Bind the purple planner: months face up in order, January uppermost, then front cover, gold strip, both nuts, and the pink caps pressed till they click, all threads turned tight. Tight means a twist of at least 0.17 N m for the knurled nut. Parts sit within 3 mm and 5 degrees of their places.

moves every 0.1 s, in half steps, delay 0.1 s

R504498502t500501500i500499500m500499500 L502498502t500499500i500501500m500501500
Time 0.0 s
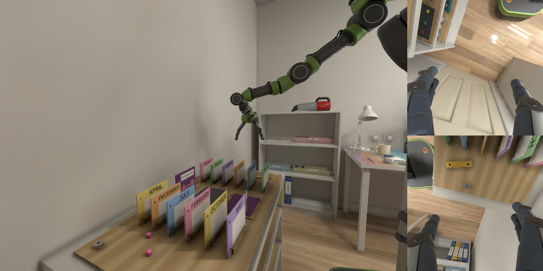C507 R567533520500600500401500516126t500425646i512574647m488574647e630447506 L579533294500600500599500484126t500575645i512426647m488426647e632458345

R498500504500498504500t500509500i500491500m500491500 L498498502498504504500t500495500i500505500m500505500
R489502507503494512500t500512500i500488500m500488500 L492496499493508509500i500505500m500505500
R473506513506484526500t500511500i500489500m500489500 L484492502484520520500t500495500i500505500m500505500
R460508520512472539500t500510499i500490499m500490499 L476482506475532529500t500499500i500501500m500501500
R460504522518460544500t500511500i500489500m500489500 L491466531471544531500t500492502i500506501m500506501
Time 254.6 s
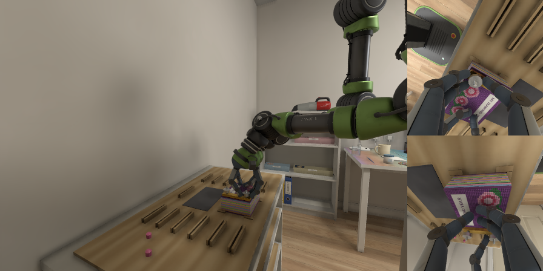C507 R538564424465590475585518450003t500489645i512510647m488510646e655493439 L536563400501600500400501494022t500521645i512482647m488483646e604492334

L501500502498348501500t500498500m500499500
L503500501497372499500t500496500i500503499m500502500
L500500500497458499500
L500500500499554498500t500501500i500501500m500501500
L500500500501620497500t500498499i500502499m500502499
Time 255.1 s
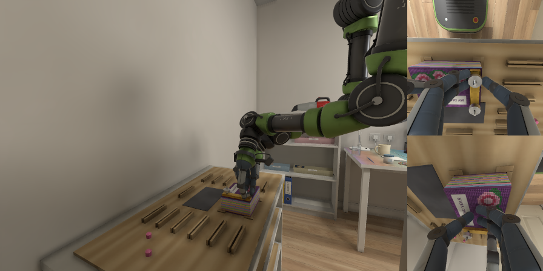C507 R538564424465590474585518450003t500489645i512510647m488510646e655493439 L536563400500600500447500415019t500519645i512484646m488483646e595493346

Ri500516505 L500500500502646499500t500494497i500505498m500504498
L500498500500650500500t500490496i500508497m500507497
L498498501501648502500i500507498
L498498501503634501500m500504499
L499498503505620502500
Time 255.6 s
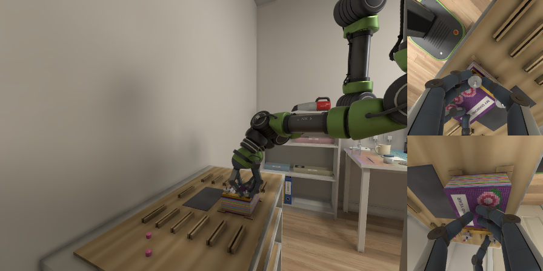C507 R538564424465590475585518450003t500489645i512510646m488510646e655493439 L536563400502600499400502498015t500518644i512487645m488486645e604492334

L499498503503588503500t500495498i500503499m500503499
Ri500517505 L498498501503522503500t500499500i500501500m500501500
L500498500501456502500t500501500i500499500m500499500
L500498500500408500500t500502500
L500500500500380500500
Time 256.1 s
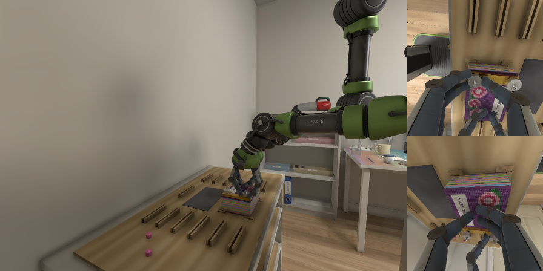C507 R538564424465590475585518450003t500489645i512510646m488510646e655493439 L535563400501600499409501542017t500519644i512486646m488485646e608492331

L500500500498362501500
L500498500499352503500
L500498500499348503500
Ri500517506 L502498499498348501500t500496499i500502499m500503499
L503498501497386499500t500492498i500506498m500506498
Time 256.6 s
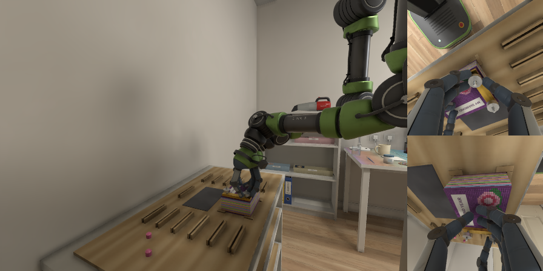C507 R538564424465590475585518450003t500489645i512510646m488510646e655493439 L536563400500600501415501447019t500521644i512485646m488484646e600493340

L500500500497478499500i500507498
L500500500497570499500t500493498m500507498
L500500500499628498500t500493498
L499500498500646500500
L499500498502650499500
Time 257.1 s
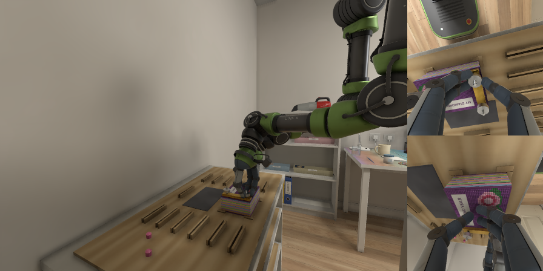C507 R538564424465590474585518450003t500489645i512510646m488510646e655493439 L536563400501600500420501440015t500519644i512487645m488486645e599493342

L498500501503646501500
L498500501503630501500
L498500501503616503500
L498500501503576503500t500496499i500503499m500503499
L498500501501508502500t500499500i500501500m500501500
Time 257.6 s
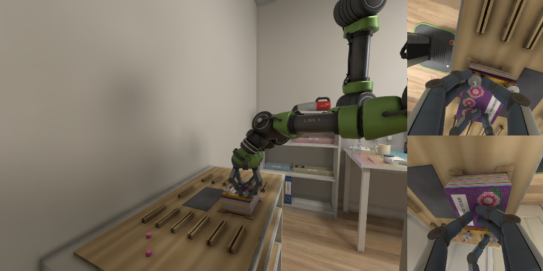C507 R538564424465590475585518450003t500489645i512510646m488510646e655493439 L536563400502600499407502537015t500519644i512487645m488486645e608492331

L498500501501446502500t500502500i500499500m500499500
Ri500518506 L500500500498402501500i500499500m500499500
L500500500498376501500
L500500500498358501500
L500498500499350503500
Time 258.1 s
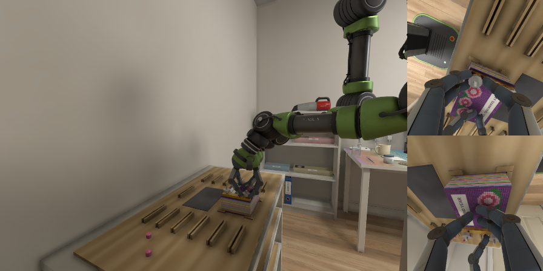C507 R538564424465590475585519450003t500489645i512510647m488510646e655493439 L536563400501600500400501507019t500521644i512485646m488485646e606492333

L500498500499348503500t500499500
L502498499496348502500t500495499i500504499m500504499
L502498499496402500500t500492498i500506498m500506498
L500498500497498499500
L499500498499586498500i500504499
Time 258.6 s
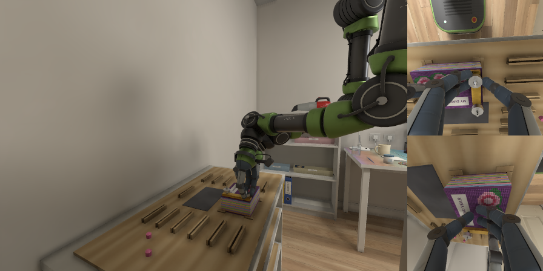C507 R538564424465590475585518450003t500489645i512510647m488510646e655493439 L536563400500600501445500416017t500520644i512487645m488485645e595493346

L499500498499634498500
L499498498500648500500t500496499i500503499m500504499
L498500501501650502500
L498500501503642501500t500494499i500504499m500505499
L496500502503626501500t500493498i500505499m500506499
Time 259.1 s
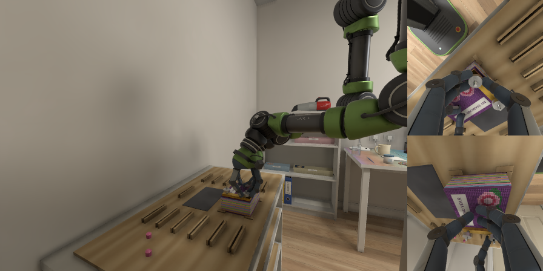C507 R538564424465590475585518450003t500489645i512510647m488510646e655493439 L536563400502600499401501485016t500519644i512487645m488485645e603493335

L498498501503612501500m500506498
L499498503502564504500t500497499i500502499m500503499
L498500501501496502500t500501500i500500499m500500499
Ri500518505 L498500501501436502500t500502500i500499500m500499500
L500500500500394500500i500499500
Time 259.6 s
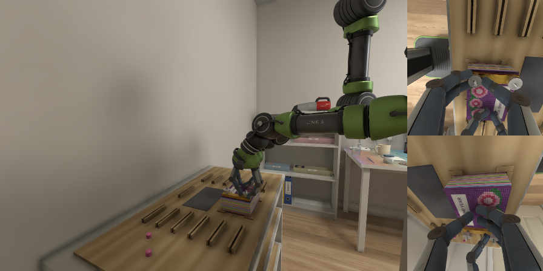C507 R538564424465590475585518450003t500489645i512510647m488510646e655493439 L536563400501600499412501548017t500520644i512487646m488485646e609492331

L500500500498370501500
L500498500498354501500
L500498500497350503500t500502501i500498501m500497501
L502498499496348502500t500499500i500501500m500501500
L502498499496352502500t500495499i500504499m500504499
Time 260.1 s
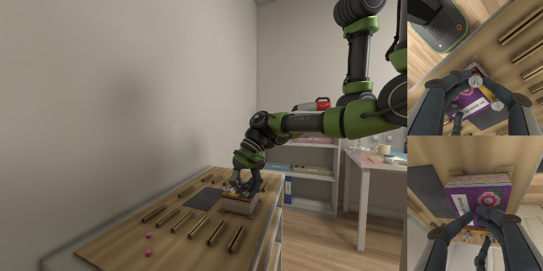C507 R538564424465590475585518450004t500489645i512510646m488510646e655493439 L536563400501600501409501459020t500522645i512485646m488484646e601493338

L500500500497420499500t500500501i500500501m500500501
L499500498497516499500t500499500i500500501m500499500
L499500498499600498500t500496499i500502499m500503499
Ri500517506 L501500497500638500500t500491497i500507497m500506498
L499498498500650500500t500491497i500508497m500507498
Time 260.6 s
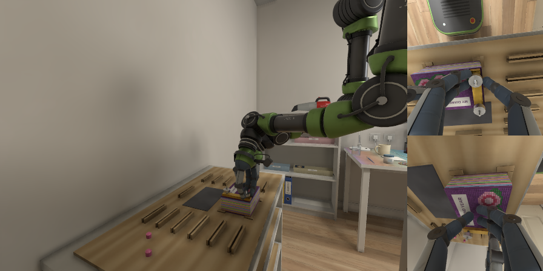C507 R538564424465590474585518450004t500489645i512511646m488510646e655493439 L536564400501600500429501430019t500521645i512485647m488484646e597493343

L499500498501650502500t500492497i500509497m500506498
L498498501501640502500t500493498i500506499m500505499
L498498505503626503500t500493498i500504499m500505499
L499498512505612502500
Ri500519506 L499500518507580501500t500493498i500499500m500505498
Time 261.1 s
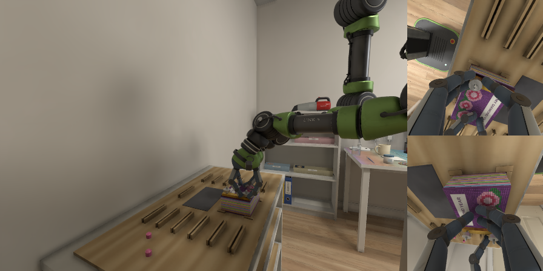C507 R539564424466590475585519450003t500489645i512509646m488510646e655493439 L535563398501600497404502527016t500521645i512492645m488485646e607492331

L504498523506544499500t500497501i500491502m500498500
hold
Ri500519506
hold
hold
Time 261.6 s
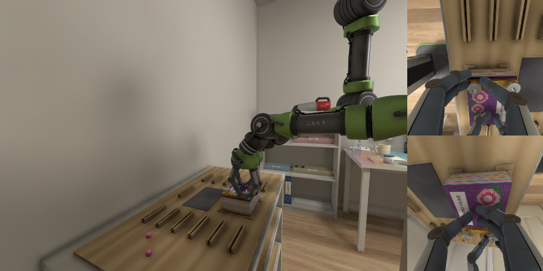C507 R538564424466591475585518450003t500489645i512510646m488510646e655493439 L533563397499600498418500557016t500516645i512485646m488482647e610492330

L509502516t500502501i500499500
L507502510t500506501i500495500m500497500
L504502505505502496500t500511501i500493500m500494500
L503500501503498497500t500512501
L501498502t500512501
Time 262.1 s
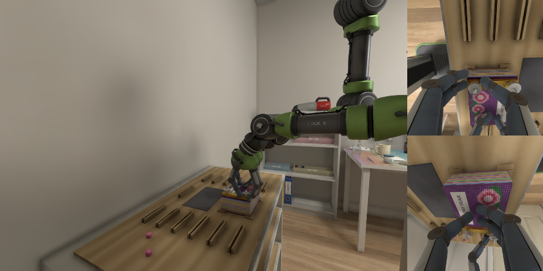C507 R538564424465590474585519450004t500489645i512511647m488510646e655493439 L534563397499600498418501557023t500519645i512479646m488478647e610492330

Lt500511501m500499500
L500498504t500509501
hold
hold
L501500506502500499500t500503500
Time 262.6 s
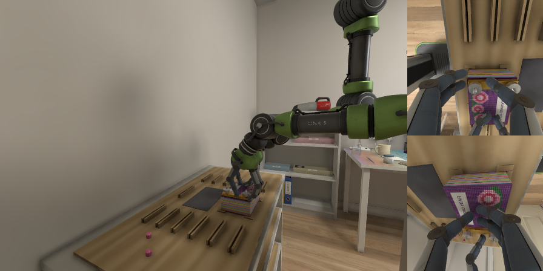C507 R538564424465590474585519450004t500489645i512511647m488510646e655493439 L533563397500600499418501557035t500529646i512477647m488476647e611491331

Lt500501500
Ri500517505 Lt500499500
hold
Lt500498500
L503500503t500498500
Lt500497500
hold
Lt500497500
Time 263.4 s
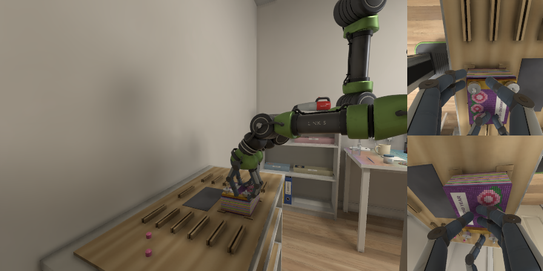C507 R538564424465590475585518450004t500489645i512511647m488510646e655493439 L533563397500600499418500557033t500527646i512477647m488476647e611491331

hold
hold
Ri500516505
hold
L498502501
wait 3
Lt500501500
hold
Ri500516506
hold
Lt500501500
hold
Ri500516505
L501500502m500501500
L504500509
L507500516500498500500
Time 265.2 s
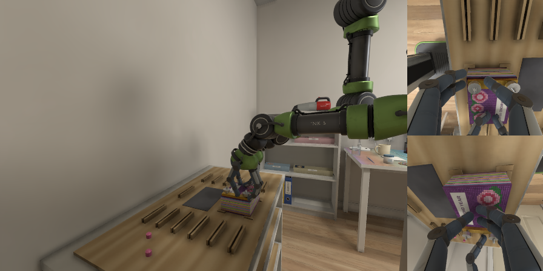C507 R538564424465590474585518450003t500489645i512510647m488510646e655493439 L533563397500600500418500557031t500524645i512477647m488476647e611492331

L510500522500496500500
L509500520500490500500t500497500i500503500m500503500
L507502515500462500500t500497499m500503499
L503502507500430500500t500493498i500505499m500506498
L501502502500400500500t500489497i500508498m500509498
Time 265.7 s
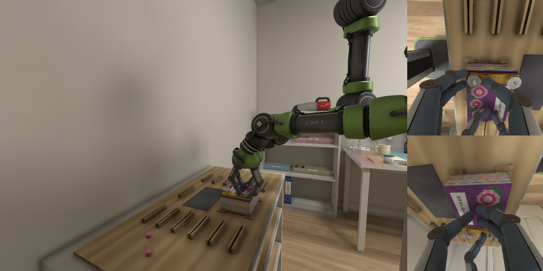C507 R538564424465590474585518450003t500489645i512510647m488510646e655493439 L535563401500600500414500550027t500523645i512479647m488479647e609492331

L500502500500378500500m500507498
L500500500500362500500t500503501i500498501m500497501
L502500499498354501500t500504502i500495502m500494502
L502500499498352501500t500501501i500499501m500498501
L500500500498354501500t500495499i500504499m500504499
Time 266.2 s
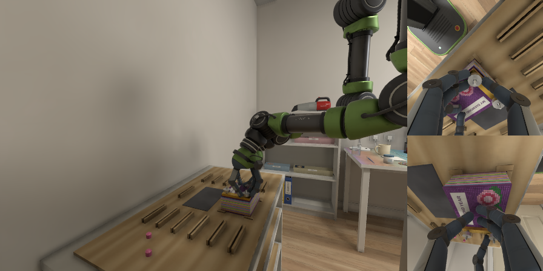C507 R538564424465590474585518450003t500489645i512510647m488510646e655493439 L536564401501600501406501465022t500521645i512481646m488482646e601493338

Ri500516505 L500500500497384499500t500492497i500507498m500507498
L500500500497458499500t500490497i500507498m500508498
R505516502 L501500502499532498500i500505498
L501500502500580500500t500491497i500505498m500506498
L501498502500596500500t500491497i500506498m500505499
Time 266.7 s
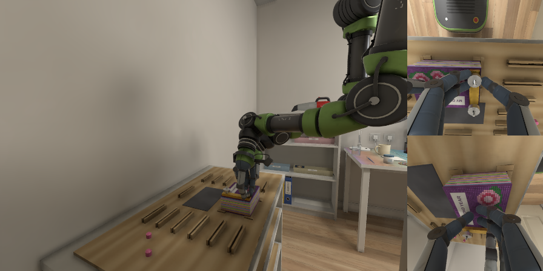C507 R538564424465590474585518450004t500489645i512510647m488510646e655493439 L535564400500600500443500418016t500518645i512485646m488486645e595493346

L501498502500600500500
L501500502500600500500
L501500502500600500500i500509497
L500500500502600499500
L501500502503600501500
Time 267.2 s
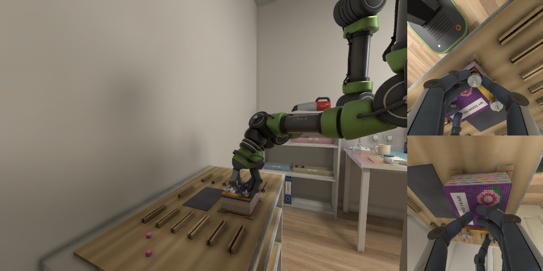C507 R538564424465590474585518450004t500489645i512510647m488510646e655493439 L535564401501600499403501476016t500518645i512484646m488487645e602493337

L501500506504602500500t500492497i500503499
L500500513504604500500m500509497
L501500517504576500500t500492498i500498501m500507498
L504500523504512500500t500495499i500495502m500503499
L509498524504450500500t500501500i500492502m500499499
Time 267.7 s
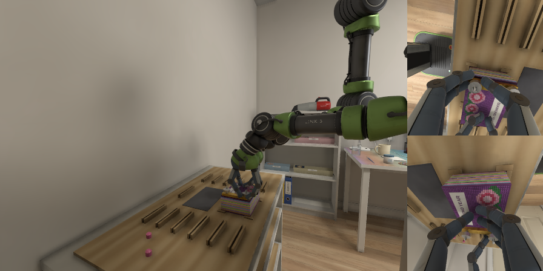C507 R538564424466591475585518450003t500489645i512509646m488510646e655493439 L534564398500600497410501544015t500518644i512490644m488483647e608492331

L511498524504404500500t500504501i500491502m500497500
L507500521504378500500t500504501
L501500517505362502500t500503501
Ri500517505 L498500510503354501500t500501500i500501500m500501500
L498500501501352502500t500498499m500502499
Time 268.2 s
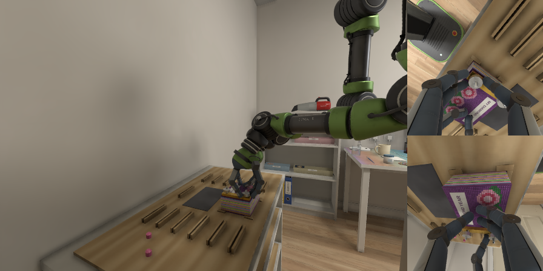C507 R538564424465590474585519450004t500489645i512510646m488510646e655493439 L536564401501600499402501481025t500522646i512480647m488480647e603493336

L499498498498352501500t500494498i500505499m500505499
Lt500491497i500506498m500507498
L500498500497482499500t500490497i500507498m500507498
Ri500516506 L500500500499552498500t500491497i500505498
L500498500499588498500t500491497i500506498m500504499
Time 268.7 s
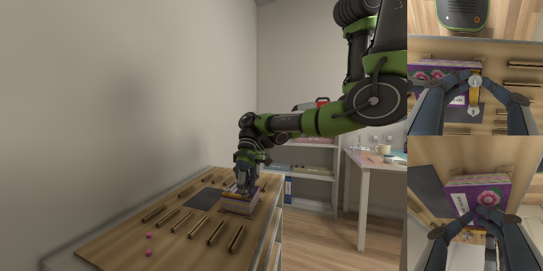C507 R538564424465590475585518450004t500489645i512511646m488510646e655493439 L535564401500600500448500415016t500519644i512485646m488486645e595493347

Ri500515506 L501498502500598500500
L501498502501600502500
L500500500501600502500i500508498
L500498500501600502500i500509497
L501498502502600499500
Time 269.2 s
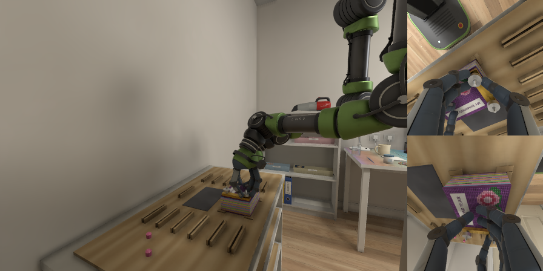C507 R538564424465590475585518450003t500489645i512510647m488510646e655493439 L535564401501600499406501466016t500518644i512483646m488487645e601493338

L500498504503600501500
Ri500517506 L500500509503602501500i500503499
L500500513504602500500m500509497
Ri500518506 L501500517504560500500t500490497i500499501m500507498
L505498522506492499500t500495499i500495502m500502499
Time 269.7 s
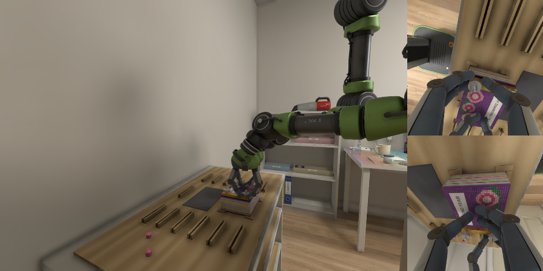C507 R538564424466591475585518450003t500489645i512509646m488510646e655493439 L535564398500600497407501537016t500520645i512490644m488483646e608492331

Ri500518506 L510498522504432500500t500501501i500491502m500498500
Ri500518506 L510498522504392500500t500503501i500490502m500498500
L506500519503372501500t500503501i500493501m500498500
Ri500518505 L500500513503360501500m500499500
L498500505501354502500i500499500m500501500
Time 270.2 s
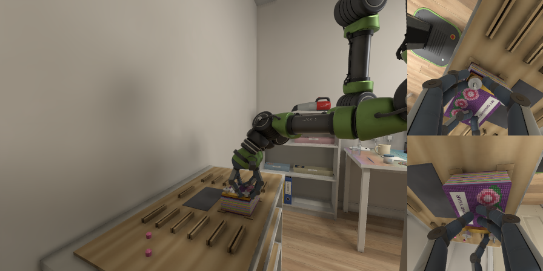C507 R538564424465590474585519450003t500489645i512510647m488510646e655493439 L536564400501600499400501496024t500522646i512481646m488480647e604492334

L497498499500350500500t500496498i500503499m500503499
L499498498498360501500t500492497i500506498m500506498
L499498498498424501500t500489497i500508498m500507498
L500498500497504499500t500490497m500506498
Ri500516505 L501500502497566499500i500505499m500505499
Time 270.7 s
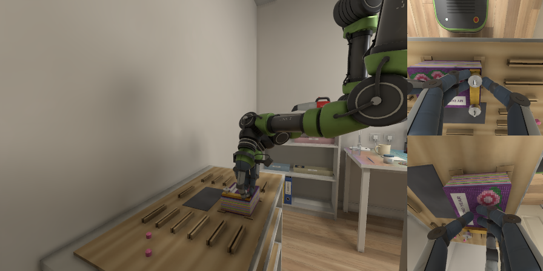C507 R538564424465590474585518450004t500489645i512511647m488510646e655493439 L535564401500600501449500414017t500518644i512484645m488484645e595493347

L501498502500592500500t500492497i500507498
L501498502500600500500
L500498500500600500500t500491497
L500500500500600500500i500509497
L500500500501600502500
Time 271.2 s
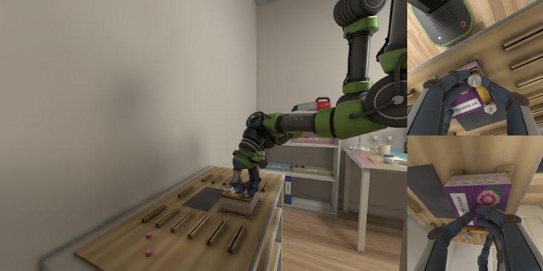C507 R538564424465590475585518450004t500489645i512510646m488510646e655493439 L535564401501600500410501457016t500517644i512482646m488486645e600493340

L501498502503600501500t500492497
L502498504503602501500i500505498
Ri500516506 L500500509504602500500
L500500513504598500500
L502498519505572502500m500508497
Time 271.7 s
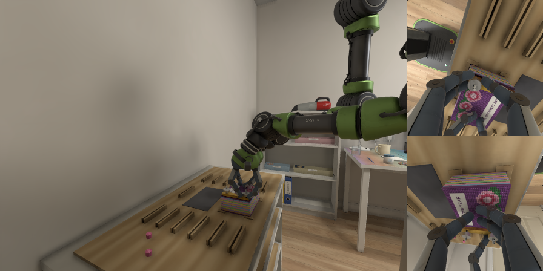C507 R538564424466591475585518450003t500489645i512509646m488510646e655493439 L535564398501600498404502528017t500520645i512490644m488482646e607492332

Ri500517506 Lt500490497
Ri500518506 L509498524506518499500
Lm500507498
hold
Ri500518507 Lt500493498
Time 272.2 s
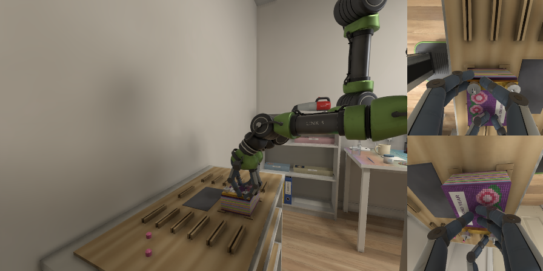C507 R538564424466591475585518450003t500489645i512509646m488510646e655493439 L533563398499600498416500555013t500517644i512490644m488482646e609492331

Lt500494498i500499501m500507499
L511500519
Ri500519506 L508500512
Ri500519506 L505498506t500497499i500498501m500504499
L501498502t500502500i500493501m500499500
L499494503t500508501i500489501m500495500
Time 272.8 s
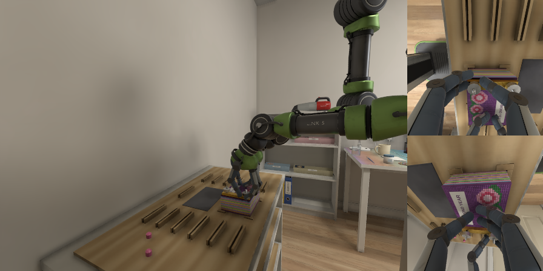C507 R538564424465590475585518450003t500489645i512510647m488510646e655493439 L533564397500600499417501555013t500516644i512489645m488483646e610492331

L500492504t500509502i500490502m500494501
L501490506502502499500t500510502
L503494505t500504501m500498501
L508498512t500501500i500499500
L512502521t500499500m500501500
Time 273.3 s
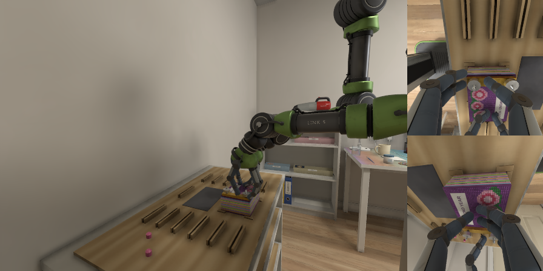C507 R538564424465590474585518450004t500489645i512510647m488510646e655493439 L534562398500600500418500557031t500525646i512478647m488477647e610492331

L512504521
L506506513
L503506505
Ri500517505 L498508501
L498506501
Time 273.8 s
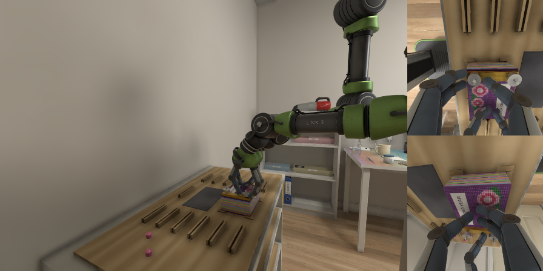C507 R538564424465590475585518450004t500489645i512510647m488510646e655493439 L535563401500600500418500557029t500524646i512477647m488478647e609492331

L500506500
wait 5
Ri500517505 Lt500502501
hold
hold
hold
L499500498499496498500t500498499i500502499m500503499
Ri500518505 L499496498499488498500t500495499i500505499m500505499
